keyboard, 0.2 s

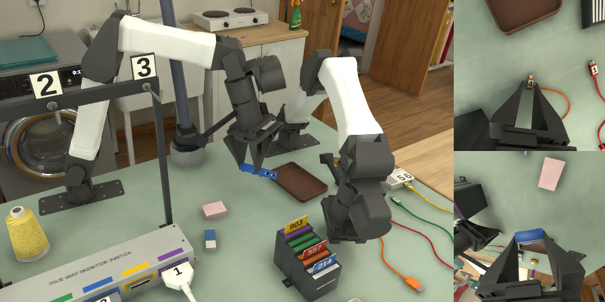R 53 487 686, 30 95 -8, -68 27 68, 50. L 244 589 616, 2 98 21, 100 -2 1, 22. Camera 607, 0 55 84, 100 -1 0

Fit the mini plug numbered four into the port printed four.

R> x10 L> d1 r1 w3 i1 x1
